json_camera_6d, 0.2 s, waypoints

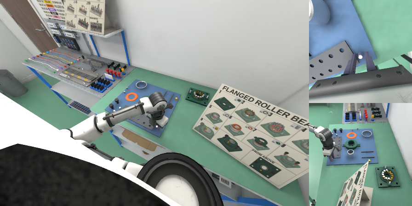R 14 137 608, 0 64 77, 74 51 -43, 26. Base. Head 26 50. Camera 1437, 0 -64 -77
{"arm": {"position": [0.014, 0.137, 0.608], "rotation": [0.668, -0.572, 0.477, 0.745, 0.512, -0.429], "gripper": 0.026}, "base": [0.000, 0.000, 0.000], "head": [0.451, 0.871]}

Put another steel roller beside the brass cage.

{"arm": {"position": [0.014, 0.137, 0.608], "rotation": [0.667, -0.572, 0.478, 0.745, 0.512, -0.429], "gripper": 0.008}, "base": [0.000, 0.000, -0.001], "head": [0.449, 0.871]}
